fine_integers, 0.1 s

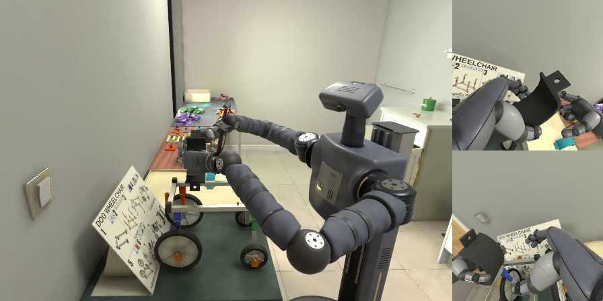R 528 -236 1144, 32 86 -40, 94 -32 6, 81, tips 15 -1 124, 24 95 126, 6 95 125, -10 40 66, -21 39 59. L 553 -143 1146, -21 -91 -36, -97 22 0, 59, tips 15 -10 124, 23 -84 125, 6 -84 125, -10 -43 55, -22 -42 51. Base. Camera 697 804 1523, -24 -91 -35, -97 25 1
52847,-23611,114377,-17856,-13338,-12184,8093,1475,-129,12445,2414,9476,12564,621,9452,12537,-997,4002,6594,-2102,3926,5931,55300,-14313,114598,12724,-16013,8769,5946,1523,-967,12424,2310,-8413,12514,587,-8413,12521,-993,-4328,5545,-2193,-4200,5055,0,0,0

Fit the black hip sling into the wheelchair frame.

52617,-25400,114268,-18422,-14737,-10834,8100,1482,-162,12446,2412,9528,12558,618,9471,12537,-1004,3992,6593,-2135,3927,5867,55345,-14146,113467,13751,-17249,7930,4468,1580,-3267,12124,2240,-7220,12433,550,-7250,12324,-1006,-4355,5537,-2154,-4201,5046,-5,0,1
